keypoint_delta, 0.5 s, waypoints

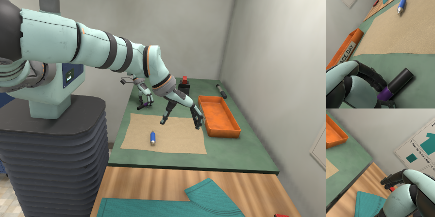R 69 320 494, 0 100 0, 100 0 -4, 81, tips 13 -10 103, 18 89 104, 3 90 105. L -65 523 977, 0 100 0, -83 0 55, 29, tips 13 -18 105, 18 -60 106, 3 -60 106. Base. Camera 1357, 3 49 87, 100 -6 0

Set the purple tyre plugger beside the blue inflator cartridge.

R500500500500500500500500500 L500500500524500484476500516t500493500i500512500m500512500 B500500500
